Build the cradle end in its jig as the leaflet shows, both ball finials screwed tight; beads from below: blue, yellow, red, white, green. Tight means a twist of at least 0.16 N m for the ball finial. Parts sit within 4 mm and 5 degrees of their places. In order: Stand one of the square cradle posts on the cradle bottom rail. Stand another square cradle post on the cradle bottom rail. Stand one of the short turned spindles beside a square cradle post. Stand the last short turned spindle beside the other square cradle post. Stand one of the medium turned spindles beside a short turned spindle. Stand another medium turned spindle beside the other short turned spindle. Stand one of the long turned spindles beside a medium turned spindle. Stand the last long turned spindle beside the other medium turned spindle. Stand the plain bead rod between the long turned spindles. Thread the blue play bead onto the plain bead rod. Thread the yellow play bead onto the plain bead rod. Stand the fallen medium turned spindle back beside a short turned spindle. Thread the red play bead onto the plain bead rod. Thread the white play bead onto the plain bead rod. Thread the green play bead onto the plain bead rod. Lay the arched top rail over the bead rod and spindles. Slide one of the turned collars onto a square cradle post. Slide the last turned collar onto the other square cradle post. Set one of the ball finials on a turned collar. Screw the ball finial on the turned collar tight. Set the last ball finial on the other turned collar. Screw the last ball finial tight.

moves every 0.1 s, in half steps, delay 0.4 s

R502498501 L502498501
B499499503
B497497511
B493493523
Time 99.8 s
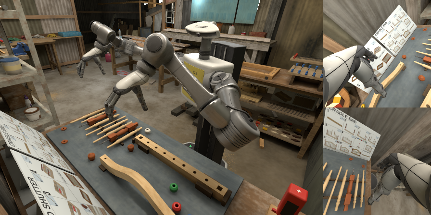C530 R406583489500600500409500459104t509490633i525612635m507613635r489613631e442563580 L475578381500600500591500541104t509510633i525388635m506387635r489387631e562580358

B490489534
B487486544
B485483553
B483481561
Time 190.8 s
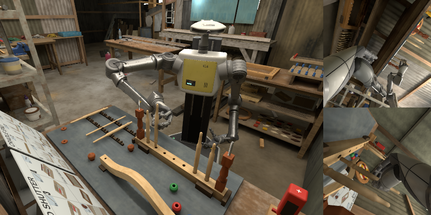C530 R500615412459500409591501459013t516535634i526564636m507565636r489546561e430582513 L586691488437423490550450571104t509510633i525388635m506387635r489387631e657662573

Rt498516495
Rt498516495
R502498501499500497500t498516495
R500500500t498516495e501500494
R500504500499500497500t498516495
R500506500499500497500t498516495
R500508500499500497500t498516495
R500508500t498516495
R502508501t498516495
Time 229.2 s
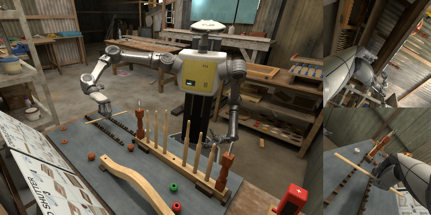C530 R430630455511593465577470443006t517539634i525561635m507561635r489545561e418571566 L586691488437423490550450571104t509510633i525388635m506387635r489387631e657662573

R557428477468496520500t500512496
R560430479468494520500t500512496
R561432482470494521500t500511496
R560436483470496521500t500511496
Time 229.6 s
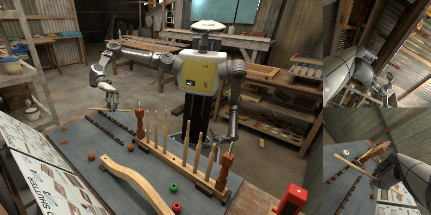C530 R441613448497583445583472452006t517539634i526560636m507561635r489547560e419566570 L586691488437423490550450571104t509510633i525388635m506387635r489387631e657662573

R562438484468496520500t500511496
R563440485468496520500t500511497
R564442488468496520500t500511497
R566446489470494521500t499512497
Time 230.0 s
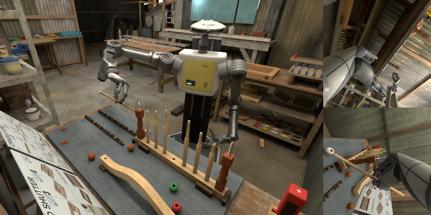C530 R453598442486567427589476461006t517539633i526560636m507561635r489547560e420563571 L586691488437423490550450571104t509510633i525388635m506387635r489387631e657662573

R567448490470494521500t499512496
R567450490468496520500t499512496
R566456492470496521500t499512496
R568460493470496521500t499511496
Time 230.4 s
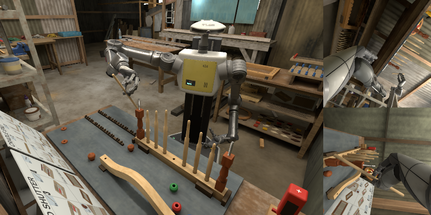C530 R466585439480545413594483469006t517539634i526560636m507561635r489547560e420561568 L586691488437423490550450571104t509510633i525388635m506387635r489387631e657662573

R567468490471496520500t499511496
R565480486475498517500t499511496
R563500478482500514500t499512496m499496498
R564520469485502512500t499512496
